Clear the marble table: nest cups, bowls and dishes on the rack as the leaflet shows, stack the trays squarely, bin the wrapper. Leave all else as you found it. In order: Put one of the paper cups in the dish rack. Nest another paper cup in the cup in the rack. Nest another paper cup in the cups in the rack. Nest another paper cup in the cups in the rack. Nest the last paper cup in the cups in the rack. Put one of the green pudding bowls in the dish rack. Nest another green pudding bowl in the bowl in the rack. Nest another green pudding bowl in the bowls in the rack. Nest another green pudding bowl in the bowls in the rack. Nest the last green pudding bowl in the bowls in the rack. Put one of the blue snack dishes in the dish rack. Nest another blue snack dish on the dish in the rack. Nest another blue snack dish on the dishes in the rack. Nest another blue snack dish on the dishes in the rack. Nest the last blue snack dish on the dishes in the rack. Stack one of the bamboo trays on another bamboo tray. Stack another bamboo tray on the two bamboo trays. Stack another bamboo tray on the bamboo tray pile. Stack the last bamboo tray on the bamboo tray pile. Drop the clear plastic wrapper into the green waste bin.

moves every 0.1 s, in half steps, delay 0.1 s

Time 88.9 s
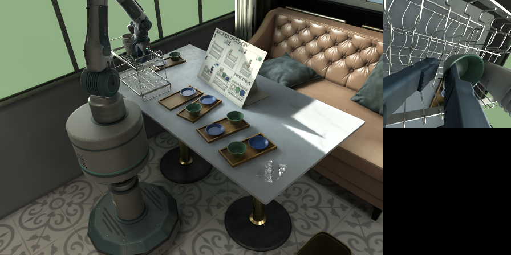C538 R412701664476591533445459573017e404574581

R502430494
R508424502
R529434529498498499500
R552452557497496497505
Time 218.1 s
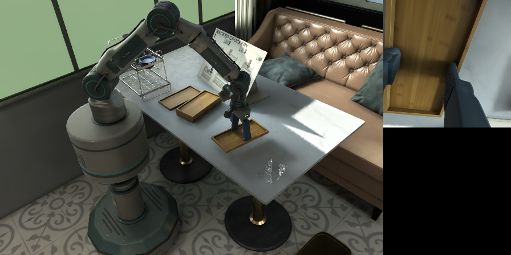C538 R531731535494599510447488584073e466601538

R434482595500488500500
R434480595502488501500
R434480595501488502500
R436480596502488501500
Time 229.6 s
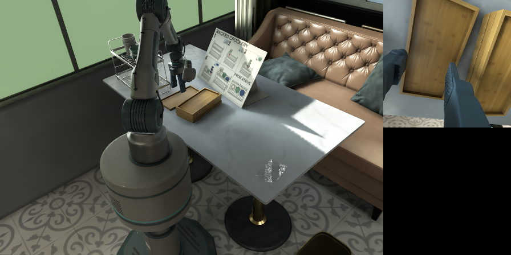C538 R471729616508599490565488425064e456599555

R505544491
R505550491500502500500
R504538493
R501530496
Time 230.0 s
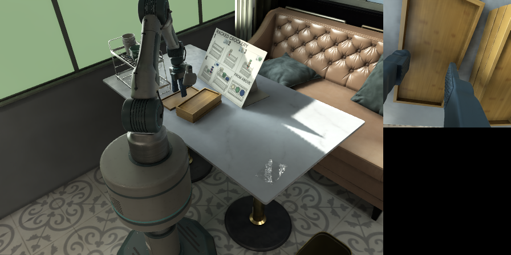C538 R471737616508599490564487424060e457603558

R501524496502500501517
R501512496
R504506493
hold
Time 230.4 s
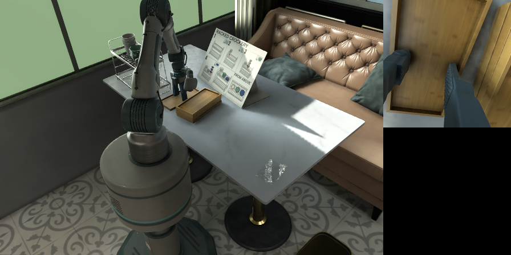C538 R472742615507599491564489424064e458605560

R501504498
hold
hold
hold
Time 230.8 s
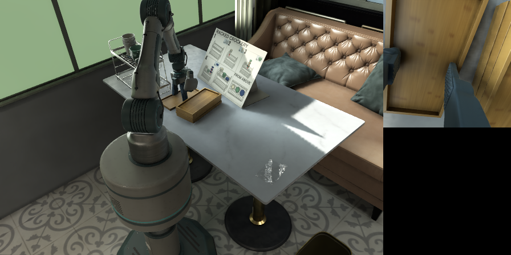C538 R472742615507599491564488424072e458605560

hold
hold
R501484496
R501460496
R504428495501494498500
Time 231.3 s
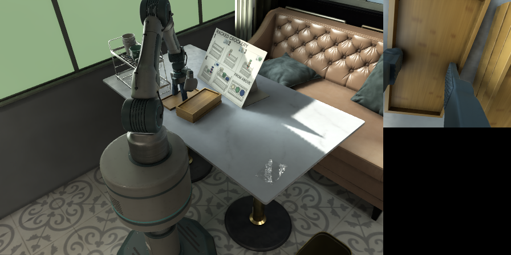C538 R472742615507599491564489424070e458605560

R508410488501488496500
R527408472501486496500
R547420453501488496500
R565442436501490498500
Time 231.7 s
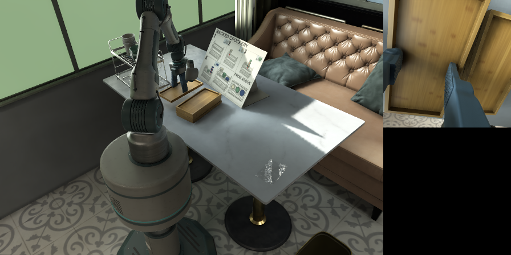C538 R475725612510599492569488428070e457595550

R572464425500490500500
R578480421498492501500
R574492424498496501500
R557506440498498501500
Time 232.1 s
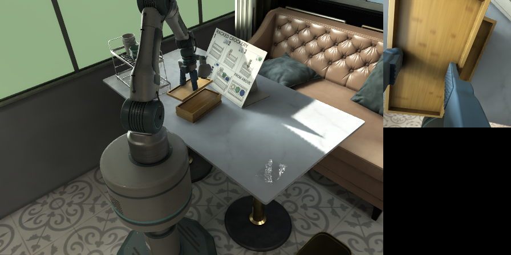C538 R489717598510599493574488434070e463586538

R535518460498498501500
R516516482
hold
hold
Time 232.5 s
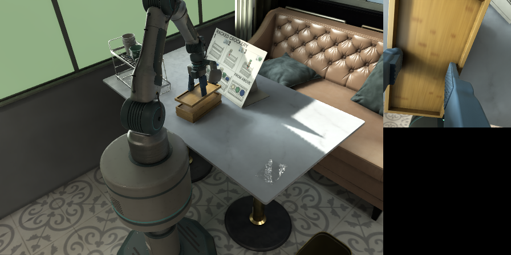C538 R498720589509599492575488435070e468586535

hold
hold
hold
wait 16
R497514495
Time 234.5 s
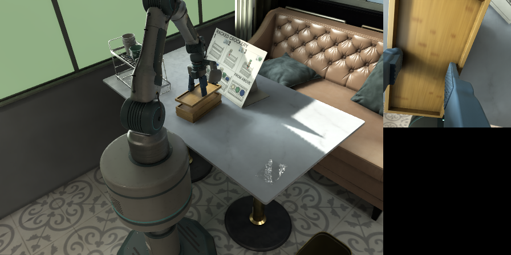C538 R498720589509599492575488435070e468586535

R496530493
R497532495
R499522496
R499514496502498501500
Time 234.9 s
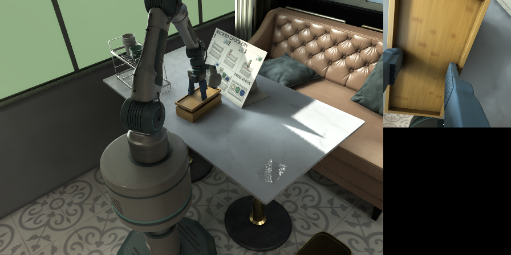C538 R498725589509599492575488435070e469588538

R499510496502498501495
R501504498
R501502498500500500500
hold
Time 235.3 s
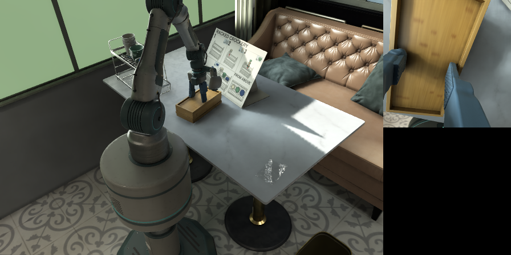C538 R498728589509599492575488435065e470589540

R499498498
hold
hold
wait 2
R501478498
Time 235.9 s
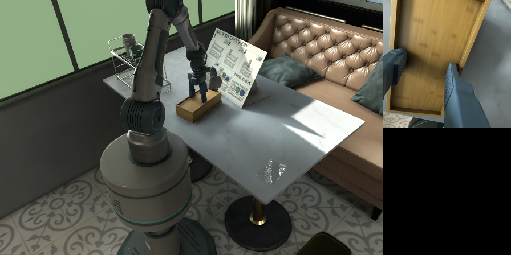C538 R498728589509599492575488435065e470589540

R501460498500502500500
R501458498502512501500
R499470496502522499500
R501480496503530497500
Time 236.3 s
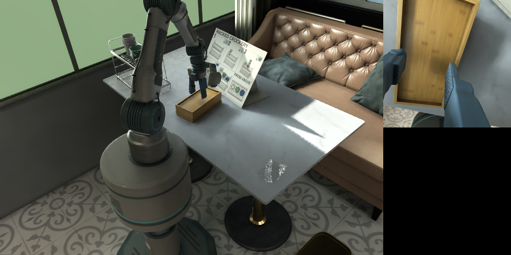C538 R498721589509599492572489431065e468586536

R502484494503536497500
R504486493502540499500
R505488491502540499500
R505490489503540497500
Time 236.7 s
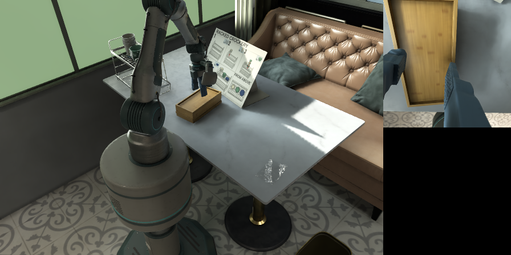C538 R499719588508599492550489414065e468585534

R506492487503540497500
R508492488503538497500
R508494488503538497500
R506494487503538497500
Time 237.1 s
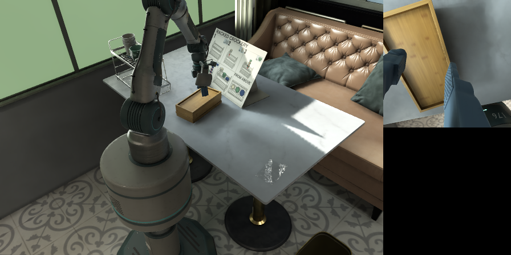C538 R500717586509599492523490403065e468584532

R508496488503540497500
R508496488503540497500
R508498488503538497500
R508498488503538497500
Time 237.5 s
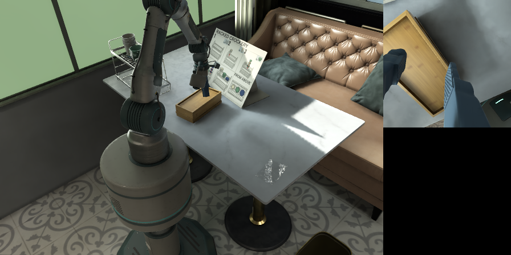C538 R502717584509599491494492401065e469583531

R506498487503540497500
R506500487503540497500
R508500486505538497500
R508502486505538497500
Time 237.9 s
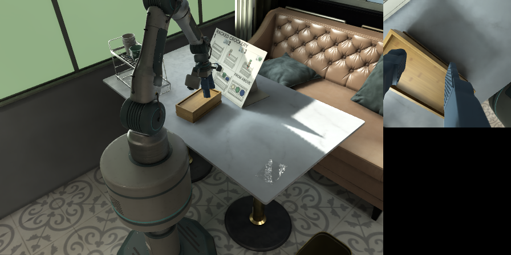C538 R503717582509599491469494405065e469583530

R508502488503540497500
R505502489503540497500
R505504489503538497500
R505504489503538497500
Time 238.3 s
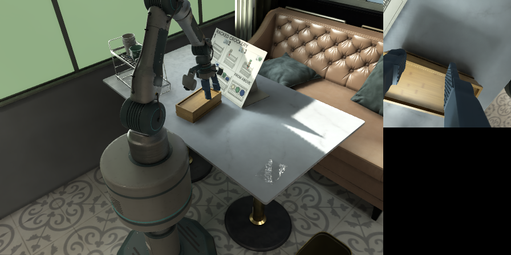C538 R505718579508599491440498420065e470583530

R505506489503538497500
R505506489503538497500
R505508491503538497500
R502506494503530497500
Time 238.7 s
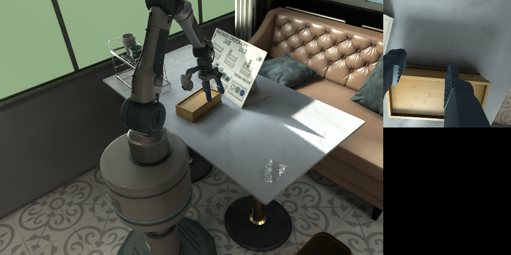C538 R506720578508599491420501441065e471583530

R501504496503522497500
hold
R501500498500504500500
hold
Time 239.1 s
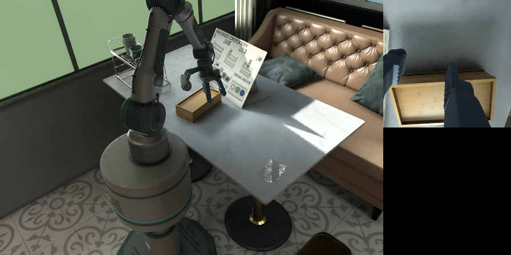C538 R506721577509599491412504452065e472584530

hold
R499496498 B500499500
B499495500
B498486500
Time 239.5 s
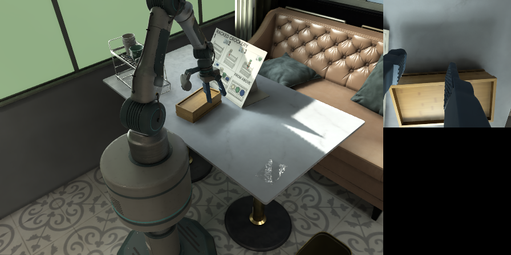C538 R506721577509599491412503453065e472584530

B496475500
B494465501
B492456501
B491448501
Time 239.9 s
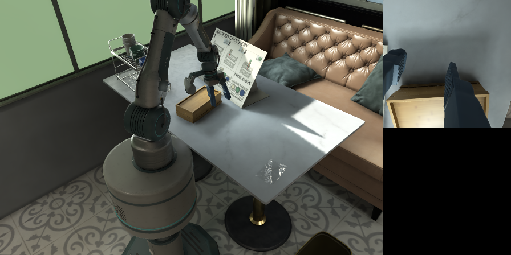C538 R512721567509599491412503452065e477584522

B490442501
B489437501
B488434501
B488431501
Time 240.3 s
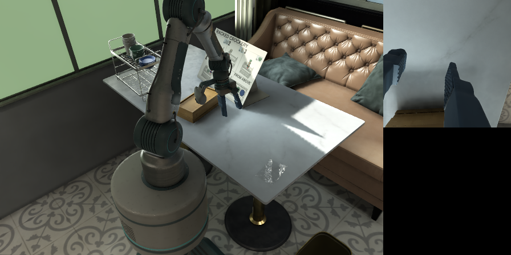C538 R524721545509599491412503452065e488584501

B488431501
B488433501
B489437501
B490441501
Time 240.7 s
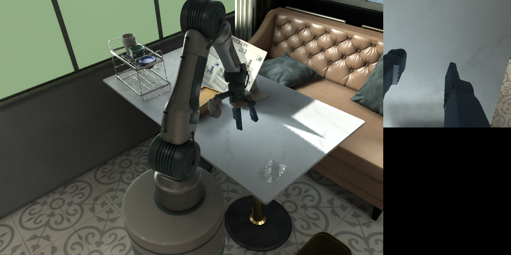C538 R538721519509599491412503452065e502584475

B491447501
B492455501
B493464501
B495473501
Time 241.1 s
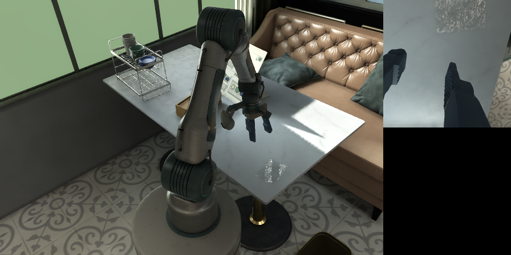C538 R548721501508599491413503452065e514584456

B497483500
hold
hold
hold
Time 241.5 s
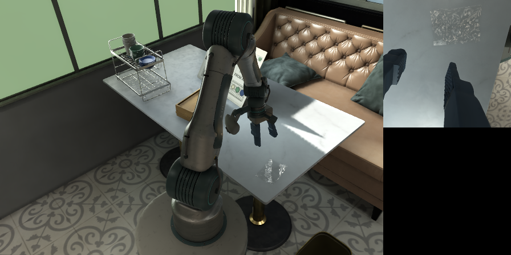C538 R552721495508599491413503451065e518584448

hold
hold
R502494492500490500500
R505490489498480501500
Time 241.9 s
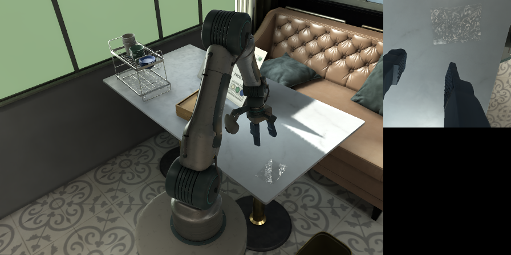C538 R551721496509599491413503451065e517584449

R511488483497472503500
R514490479497466503510
R516492475497462503500
R516492475497460503500
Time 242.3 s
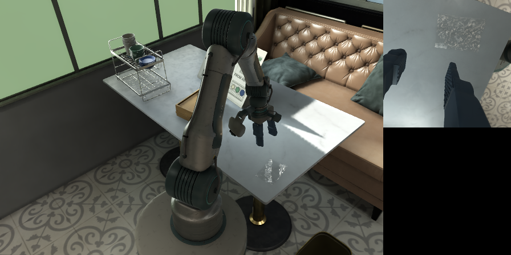C538 R554720492509599491426500433065e518583446

R516494475495460503500
R516494475495462503500
R516494475497462503500
R514494473497462503500
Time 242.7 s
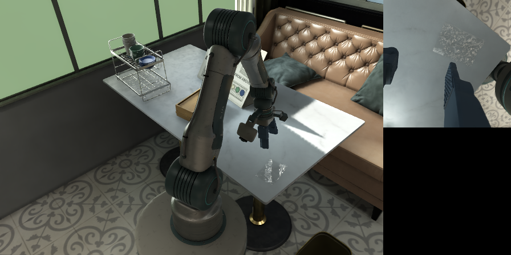C538 R557719488509599490446497416075e519582443

R514496473495462503500
R516498475495462503500
R516498475497462503500
R516498475497462503500
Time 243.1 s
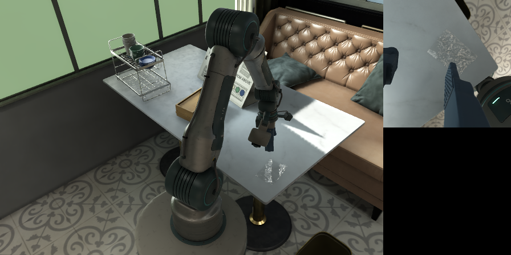C538 R560719483509599490475493403075e520581441

R516500475495462503500
R516500475495462503500
R516502475496462505500
R516502475497460503500
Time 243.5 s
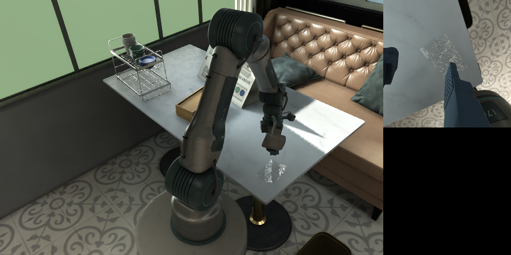C538 R564719478508599490504490401075e522580439

R516504475495460503500
R513504477495462503500
R513508477497462503500
R513512479497462503500
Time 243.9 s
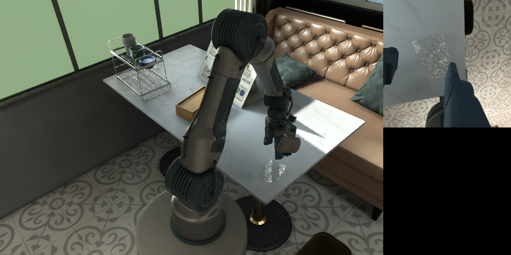C538 R567720473508599489532487406075e524581437

R511516483497462503500
R508518486495464503500
R503516490497470503500
R500512494498478501500
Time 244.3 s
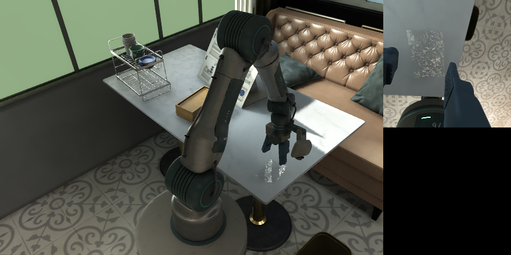C538 R570724470508599489557486419075e527582438

hold
R501500498500496500500
hold
hold
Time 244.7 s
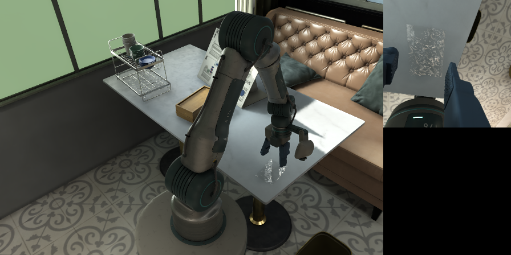C538 R570726469508599489563486424075e528583438

R498498499
hold
R496498499
R496500501
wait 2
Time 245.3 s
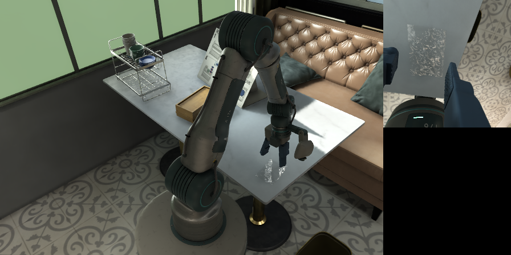C538 R569726470508599489563486424075e528583438

hold
R496518499502502501481
R492542498
R488562497503500503500
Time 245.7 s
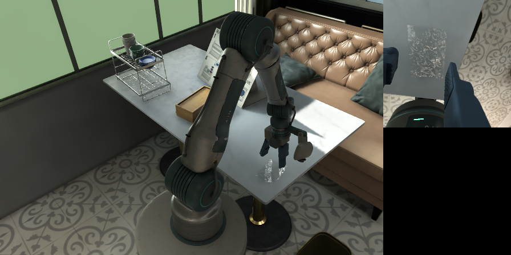C538 R569729470508599490563487423075e529584439

R488564499505500504500
R492548500
R496530499502500501500
R496520499
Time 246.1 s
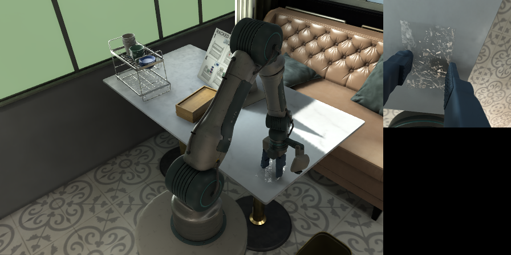C538 R567741470506599492563490423056e535590446

R499516498
R499508498
R501506498
hold
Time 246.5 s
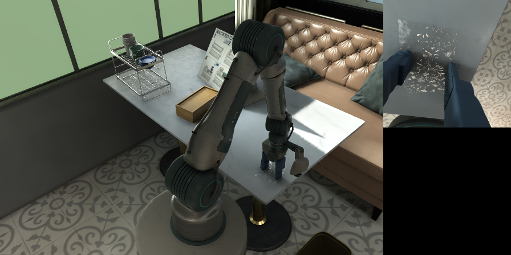C538 R567743470506600493563491423056e537592447

hold
R501504498498500499487
R501504498496500499473
R499504498493500496500
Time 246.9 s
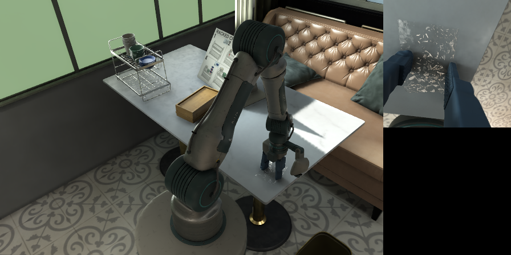C538 R567743470505600493563492423051e538592447

R497504497490500493477
R497504497485500487500
R497504497482500484490
R498504499480500484500
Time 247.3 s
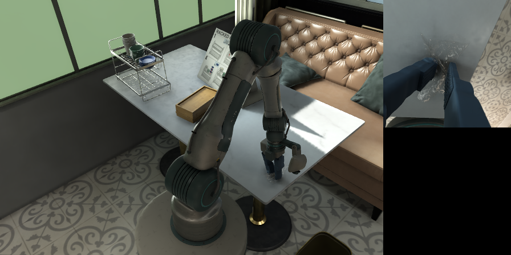C538 R567743470512598485562481424014e536593450

R498504499481500486494
R499504498488500490500
R499504498
R499504498498500499500
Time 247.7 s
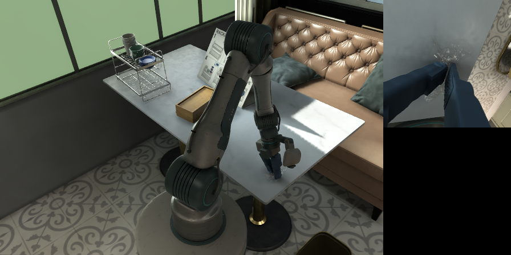C538 R567743470520595475560468426001e532595455

R499500498
R499476498
R501446498
R501412498
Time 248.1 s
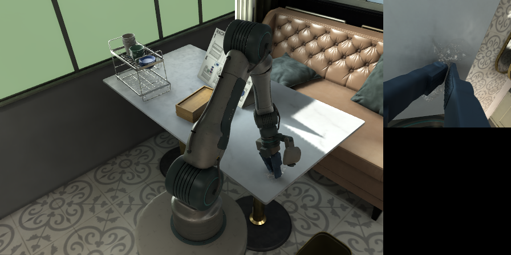C538 R567740470520595474560467427001e532594455

R501392498
R501382498500500500500
R501386498
R500408500
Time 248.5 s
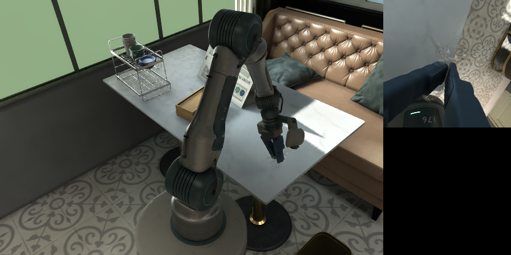C538 R567718470520595475560468427001e522582442

R500434500
R500464500
hold
hold
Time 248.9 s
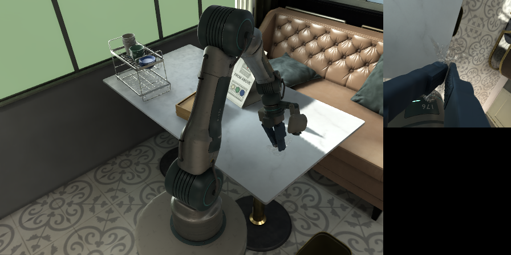C538 R567706470520595475560468427001e516577433

R499498498
R497496497500498500500
R492488491499494502500
R486482485497486503500
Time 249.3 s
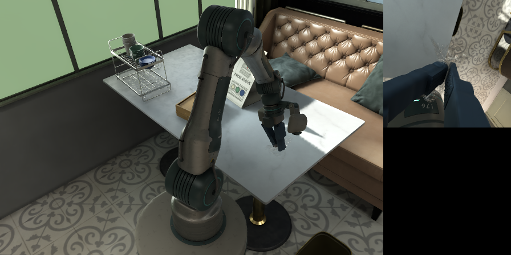C538 R567706470520595475561468427001e516576433

R469488470496478505500
R454500457494474507500
R450506452493472508500
R451508454493472508500
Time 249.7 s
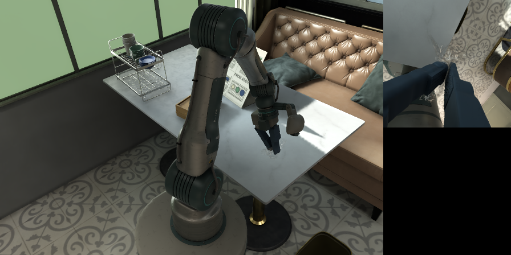C538 R561704464521595475571468437001e511574428

R461506463496478507500
R472502475496486505500
R485500487497492503500
hold
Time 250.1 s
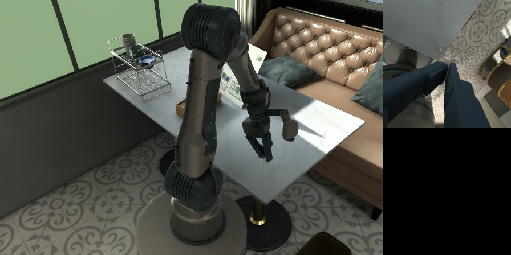C538 R553706456520595475582470452001e507572423

hold
R501498498
hold
hold
